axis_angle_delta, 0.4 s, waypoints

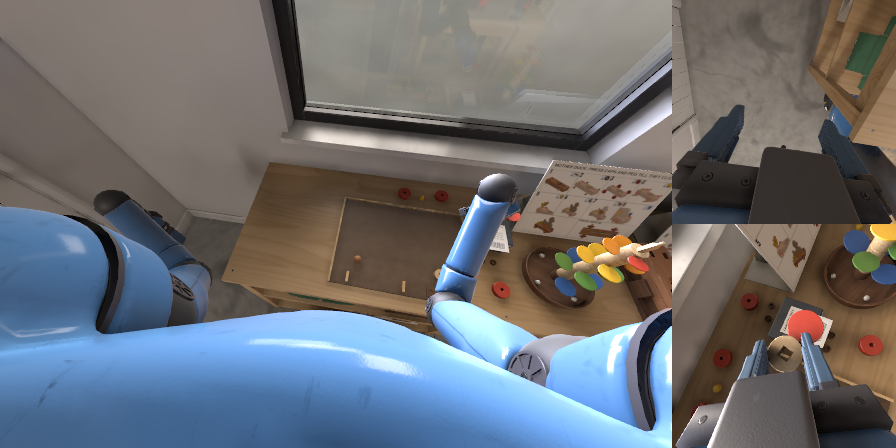R 550 -453 1050, 32 -58 -75, -88 -48 0, 42. L 341 659 917, 0 0 -100, 0 -100 0, 94. Base. Camera 94 10 1650, 47 7 -88, 15 -99 0

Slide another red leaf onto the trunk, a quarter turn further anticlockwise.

right position: -3.9 -12.0 7.4; rotation: -0.07 0.08 -0.99 3.5; gripper: 3.2
left position: 0.0 0.0 0.0
base: 0.0 0.0 0.0
